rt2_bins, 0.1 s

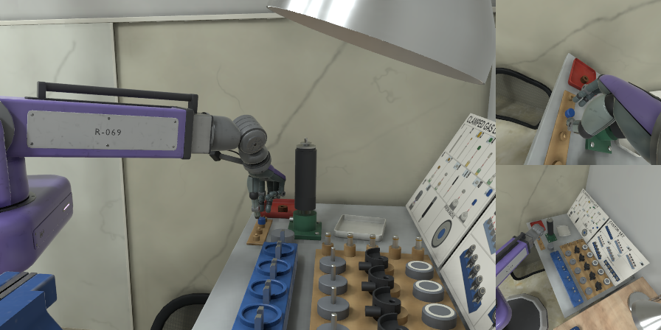R 554 305 43, 0 0 -100, 49 87 0, 33, tips 15 24 122, 24 71 123, 6 71 123, -9 32 78, -18 32 70. Camera 409 -803 392, 10 97 -21, 99 -10 -1

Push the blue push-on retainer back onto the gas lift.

0 128 128 124 128 128 128 166 128 128 128 128 128 128 128 128 128 128 128 128 128 128 128
